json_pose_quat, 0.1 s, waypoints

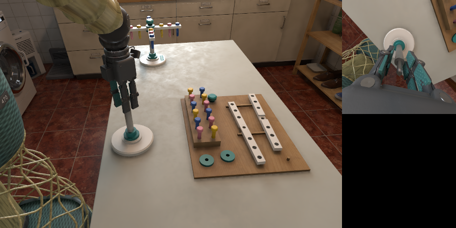R 537 -2 162, 0 0 -100, 60 -80 0, 33. Base. Camera 624 -602 573, 6 78 -62, 99 -10 -2
{"arm": {"position": [0.537, -0.002, 0.162], "rotation": [0.000, 0.949, 0.316, 0.002], "gripper": 0.033}, "base": [0.000, 0.000, 0.000]}

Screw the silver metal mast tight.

{"arm": {"position": [0.538, -0.001, 0.163], "rotation": [0.000, 0.853, 0.521, 0.002]}, "base": [0.001, 0.000, 0.001]}
